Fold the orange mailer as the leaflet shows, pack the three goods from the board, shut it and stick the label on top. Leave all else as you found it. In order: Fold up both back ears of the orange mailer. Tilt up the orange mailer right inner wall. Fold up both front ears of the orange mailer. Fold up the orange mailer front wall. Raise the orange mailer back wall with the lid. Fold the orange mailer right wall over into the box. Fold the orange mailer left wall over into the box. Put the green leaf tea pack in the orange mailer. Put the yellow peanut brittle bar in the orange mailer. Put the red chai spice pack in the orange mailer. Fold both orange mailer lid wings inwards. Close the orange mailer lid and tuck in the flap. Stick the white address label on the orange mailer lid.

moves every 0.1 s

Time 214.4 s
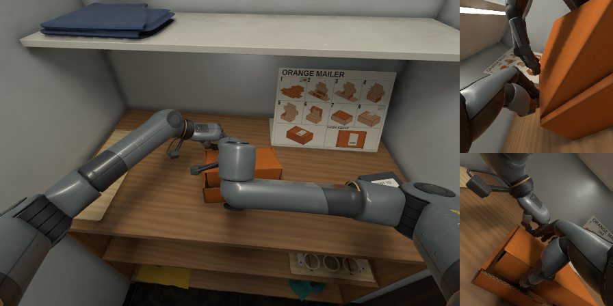C546 R496617352499598520494480598095t517491622i529603624m506603624r482603621e586583293 L489628380530592526407534486000t516454620i524448625m506450623r487459560e411588289 E500546

Lt504478489r500499498
Lr500499498
Lm500512493
Lt505478490i499517493m500513493
hold
Lt504484492i499513494m500510495r500499498
Lt502491496i499510496m500506497
Lt501499499i500505498m500502499r500499498
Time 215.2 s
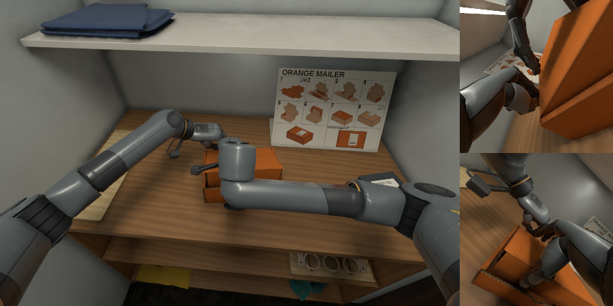C546 R496617352499598520494480598095t517491622i529603624m506603624r482603621e586583293 L489628380530592526407534486000t516453621i524447625m506449624r486457555e411588289 E500546

Lt500505501i500501500m500499501r500499499
Lr500501502
Lt500501500i500503499m500501500r500502504
Lt502488495i499510496m500507496r500502505
Lt504478489i499515493m500512492r500501502
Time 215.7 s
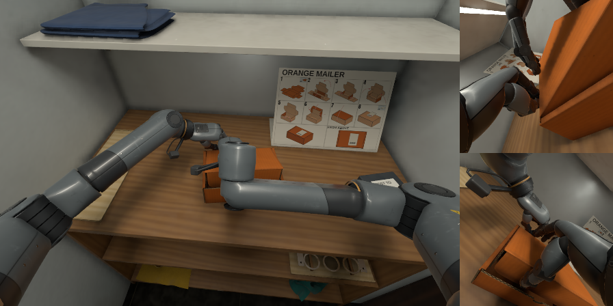C546 R496617352499598520494480598095t517491622i529603624m506603624r482603621e586583293 L489628380530592526407534486000t516456621i524447625m506449625r487458558e411588289 E500546

Lt504476488i499516492m500513492r500499500
Lr500499498
Li499516493
hold
Lt505478490r500500499
Li499517492
R501503505
R501508504497500500500 Lt504483491i499514494m500510494r500499498
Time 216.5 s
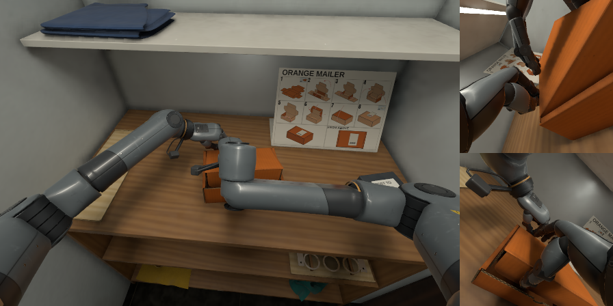C546 R497617352499598520494480598095t517491622i529603624m506603624r482603621e586583293 L489628380530592526407534486000t516452621i524447625m506450624r486458557e411588289 E500546

R501512503494500500500 Lt502491495i499510496m500506496
R501509500493501499500t501504501 Lt501499498i500506498m500502499r500499498
R501505498494501499500 Lt500506501i500502500m500499501r500499498
R500503496494500500500 Li500501500m500499501r500501502
R501503494493500500500 Lr500501504
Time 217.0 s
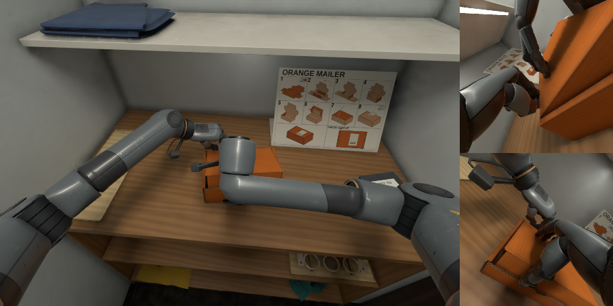C546 R497620350499600508493492599096t518492623i529604624m506606624r482603621e585584293 L489628380530592525407534486000t516457621i524447626m506449625r486457555e411588289 E500546

R501505493490500499500m500498501 Lt501495498i500506497m500503498r500502505
R500506495489500499500i500498501 Lt502483493i499511495m500508495
R500507497488500499500t500501500i500497501m500494502 Lt504474487i499514493m500513492r500500501
R500506498488500499500i500497501m500493502e495495506 Lt505474488i499514493r500499499
R500505498489500499500t499498500i500499500m500492501 Li499513493r500499498
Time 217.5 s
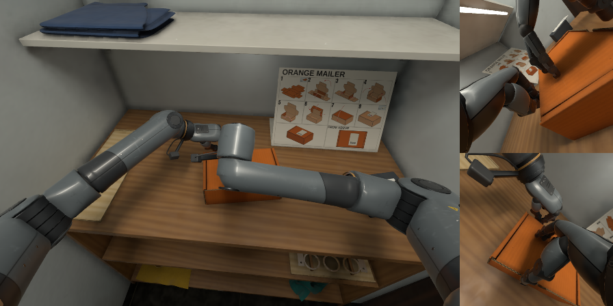C546 R497621347501600490494510599093t518495623i529602625m506607624r482603621e583582294 L489628379530592525407534486000t515456621i524451624m506450624r487458559e410588289 E500546

R500506498492500500500t499497500m500492502 Li499513493r500499498
R500509497t499497500i500501500m500491502 Li499513493
R500511497m500491502 Lt505480491i499510495m500509495r500499498
Rt500499500m500490502 Lt503487495i500506497m500505497r500499498
Rm500489503 Lt502495498i500501499m500501499r500499498
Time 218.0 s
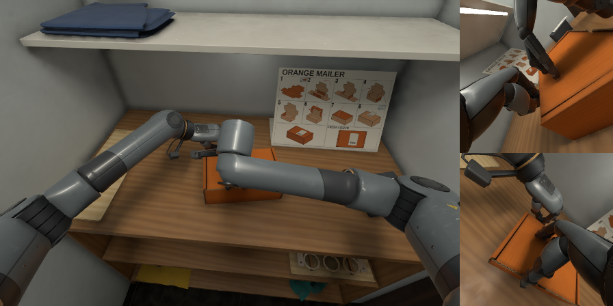C546 R497621348501599489494511599096t517491623i529603625m506606623r482603621e583582295 L489628380530592525407534486000t515455621i524449625m506449624r486456556e411588289 E500546

Rm500489503 Lt500504501i500499500m500498501r500499498
Rm500488503 Lt500504500r500501501
Rm500497501 Lr500502503
Ri500501500r500496500 Lr500502504
Rt500498499i500502499m500498501r502478498 Lr500501504
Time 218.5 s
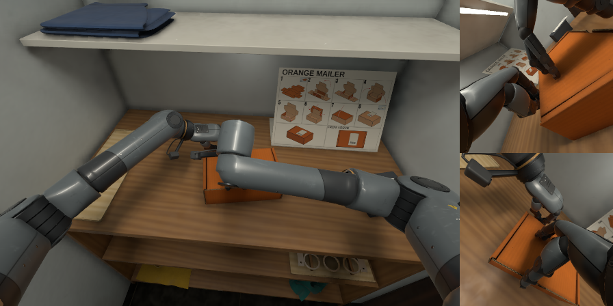C546 R497621348501599489494511599096t517491623i529603625m506607623r483601621e583582295 L489628380530592525407534486000t515458621i524448625m506448625r487458558e410588289 E500546

Rt500497499i500503499m500499502r504446479
Ri500504499m500499502r504443455 Lr500500502
Rm500499502r502462450 Lm500501499
Rt500499500m500499502r500488465
Lt501500501
